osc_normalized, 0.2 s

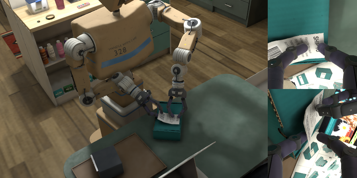R 422 -98 98, 89 14 -42, 37 29 88, 14, tips 0 -15 146, 0 15 146. L 481 -37 81, 27 -40 -87, 85 53 2, 15, tips 0 17 146, 0 -15 146. Base. Camera 1242 -856 1196, -62 46 -64, 66 75 -9

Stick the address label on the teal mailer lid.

[-0.003, 0.003, 0.004, 0.000, 0.000, 0.000, 0.79, 0.000, 0.000, 0.000, 0.000, 0.000, 0.000, 0.000, 0.000, 0.000, 0.000, 0.000, 0.000, 0.74, 0.000, 0.000, 0.000, 0.000, 0.000, 0.000, 0.000, 0.000, 0.000]
